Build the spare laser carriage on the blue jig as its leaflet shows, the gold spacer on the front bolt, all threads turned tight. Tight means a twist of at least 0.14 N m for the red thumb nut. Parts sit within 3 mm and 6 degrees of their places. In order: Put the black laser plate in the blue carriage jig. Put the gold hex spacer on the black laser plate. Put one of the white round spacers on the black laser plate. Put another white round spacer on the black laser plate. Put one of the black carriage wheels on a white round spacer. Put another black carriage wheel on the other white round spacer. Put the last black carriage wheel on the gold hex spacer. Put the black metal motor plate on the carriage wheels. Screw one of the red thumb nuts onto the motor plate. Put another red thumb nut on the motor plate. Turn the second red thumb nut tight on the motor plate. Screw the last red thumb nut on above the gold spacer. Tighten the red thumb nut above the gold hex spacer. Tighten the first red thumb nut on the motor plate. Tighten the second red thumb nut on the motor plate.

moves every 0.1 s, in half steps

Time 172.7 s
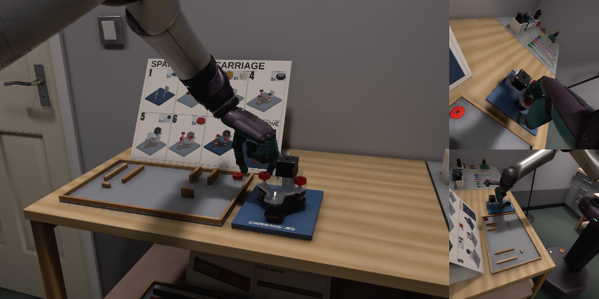C519 R513576440500600501598500478021t515523624i514575626m507544568r490541560l479540554e469485365

R503498507i500491499
R503500509i500491499
hold
Ri500497499
Ri500503500m500500502r500500502l500499502
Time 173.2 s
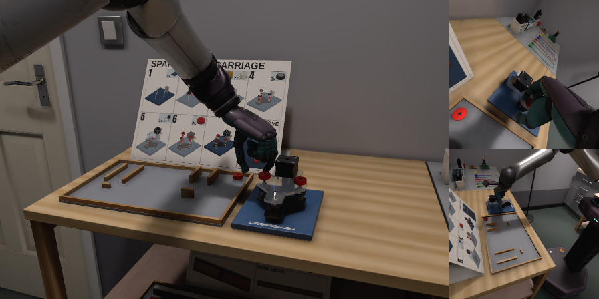C519 R513576441500600500597500477017t515523624i515566625m507544568r490541560l479540554e469486366

Rt500499500i500505500r500499504l500499504
Rm499501503r500499505
Rm499500502r500499503l501499502
R497498493m500500502r500500502l501500501
R497498491i500501501m500500502l500500501
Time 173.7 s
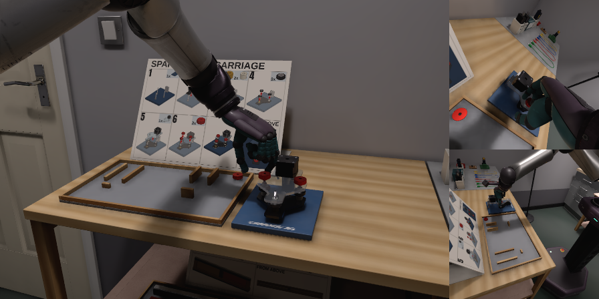C519 R513576441500600500597500477020t515522624i515571625m506544571r490540565l479539558e469486366

R496498485m500500502l500500501
R494498484m500500502
R495498482500502500500
R494498481
R493500478
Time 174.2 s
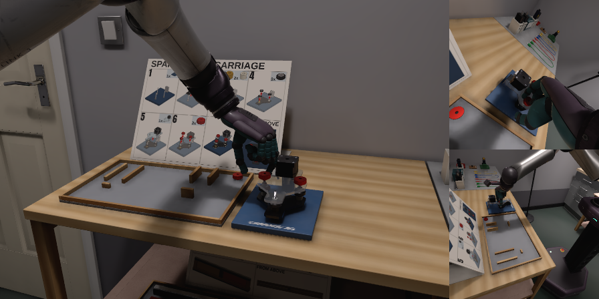C519 R513576440500600501597500477021t515522624i516573626m506544574r490540566l479539559e469485365

R491500477i498498499
R498498499500500500500i498496499
hold
Ri498490498
Ri498489498
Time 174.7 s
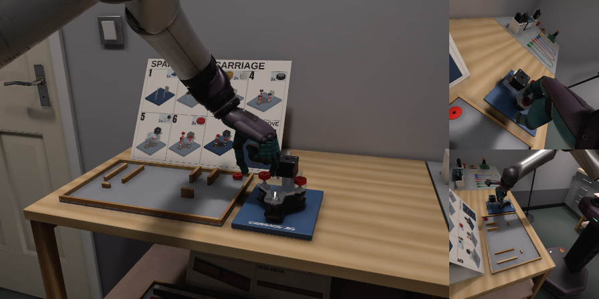C519 R513576439500600501597500478023t515522624i515577626m506544574r490540566l479539559e469484364

Ri499489498
Ri500488498
R496498502499502502500i501487498
R503500507i501487498
R508500510i501486498
